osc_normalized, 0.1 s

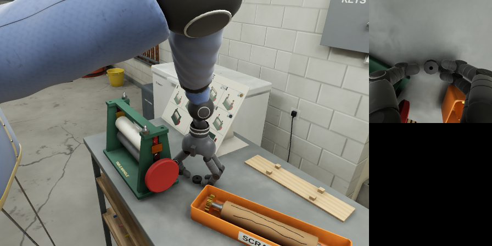R 717 -91 12, -1 0 -100, 73 -69 -1, 44, tips 0 -34 158, 15 33 160, -15 32 160. Camera 447 -744 581, 29 84 -45, 95 -31 2

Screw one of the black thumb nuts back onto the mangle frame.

[-0.002, -0.002, -0.011, 0.000, 0.000, 0.000, 0.42, 0.000, 0.000, 0.000, 0.000, 0.000, 0.000, 0.000, 0.000, 0.000]
